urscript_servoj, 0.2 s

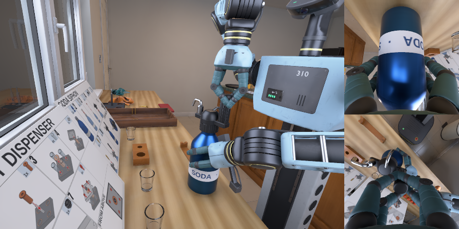R joints 139 0 -121 79 -35 80 116, 432 40 1158, -1 0 -100, -55 83 0, 0, tips 19 -9 131, 19 -2 127, -19 13 132, -19 3 127. L joints 84 46 -104 102 -44 38 19, 441 2 970, -8 -82 -57, 100 -10 0, 84, tips 19 49 132, 19 -51 132, -19 -51 132, -19 51 132. Torso joints 727. Base. Camera 758 378 1253, -43 -85 -31, -90 43 7
servoj([2.4269, 0.0048, -2.1075, 1.3822, -0.6106, 1.3894, 2.0182]) # right
rq_move(255) # right
set_thumb([0.019, -0.009, 0.131]) # right
set_index([0.019, -0.002, 0.127]) # right
set_middle([-0.019, 0.013, 0.132]) # right
set_ring([-0.019, 0.003, 0.127]) # right
servoj([1.4679, 0.7975, -1.8102, 1.7839, -0.7659, 0.6592, 0.3250]) # left
rq_move(63) # left
set_thumb([0.019, 0.049, 0.132]) # left
set_index([0.019, -0.051, 0.132]) # left
set_middle([-0.019, -0.051, 0.132]) # left
set_ring([-0.019, 0.051, 0.132]) # left
set_torso([0.727])
set_base([0.000, 0.000, 0.0000])

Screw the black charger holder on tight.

servoj([2.4218, 0.0115, -2.0945, 1.3839, -0.6280, 1.3924, 1.9633]) # right
rq_move(247) # right
set_thumb([0.019, -0.015, 0.130]) # right
set_index([0.019, 0.013, 0.130]) # right
set_middle([-0.019, 0.013, 0.129]) # right
set_ring([-0.019, -0.013, 0.130]) # right
servoj([1.4637, 0.7967, -1.8166, 1.7877, -0.7709, 0.6382, 0.3343]) # left
rq_move(74) # left
set_thumb([0.018, 0.050, 0.132]) # left
set_index([0.019, -0.052, 0.131]) # left
set_middle([-0.019, -0.053, 0.132]) # left
set_ring([-0.019, 0.052, 0.132]) # left
set_base([0.000, 0.000, -0.0003])
